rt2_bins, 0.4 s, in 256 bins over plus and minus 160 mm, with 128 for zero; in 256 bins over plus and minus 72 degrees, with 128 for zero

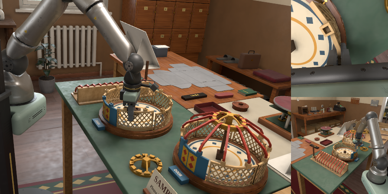R 29 -510 70, 1 -4 -100, -100 -4 -1, 6. Base. Camera -963 -712 596, 91 14 -39, 19 -98 10

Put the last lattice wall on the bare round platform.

0 128 126 120 131 129 128 255 128 128 128
